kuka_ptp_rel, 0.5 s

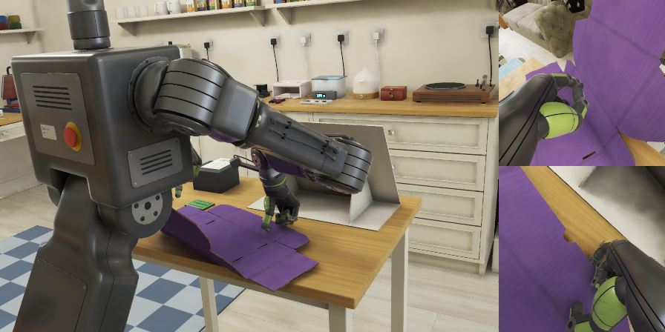R joints 57 23 -85 94 44 -76 64, 431 -34 808, -35 -5 -94, 92 15 -35, 30, tips 16 16 107, 16 78 108, 6 44 74, -10 40 66, -22 39 60. L joints 61 57 -77 114 114 -76 -52, 279 162 941, -35 6 -93, 28 96 -4, 0, tips 33 -78 95, 28 -109 122, 5 -40 64, -10 -38 59, -22 -38 54. Torso joints 474. Base. Camera -434 -757 1335, 71 64 -29, 65 -75 -8

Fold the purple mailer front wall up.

R: PTP_REL {A1 -0.01, A2 0.02, A3 0.03, A4 -0.19, A5 0.07, A6 0.14, A7 -0.18}
R: GRIP(29.3)
L: PTP_REL {A1 -10.29, A2 4.41, A3 2.08, A4 2.11, A5 -6.92, A6 19.72, A7 -13.12}
